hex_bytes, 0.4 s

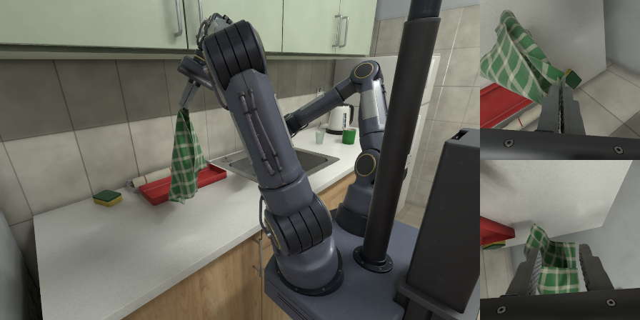R 54 328 854, -68 51 -52, 55 -11 -83, 41. L -170 84 716, -53 85 -8, -80 -53 -29, 2. Base. Camera 480, -1 36 93, 100 4 0

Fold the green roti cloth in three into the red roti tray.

7847FD8D76F757068EA907E052E8DC7DA8D1691FD1800800800
